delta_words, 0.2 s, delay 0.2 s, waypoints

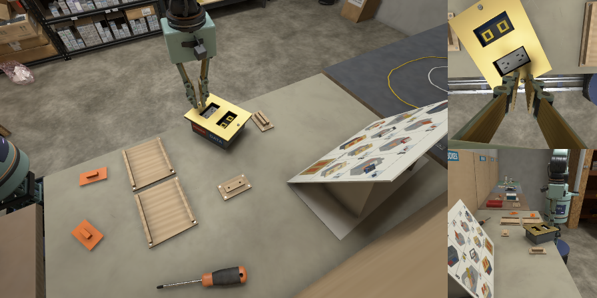R -90 472 531, 0 100 0, -95 0 -30, 14. Base. Camera 570, -1 82 57, 100 1 0

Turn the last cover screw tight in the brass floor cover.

R right 0 ccw 38 B500500500
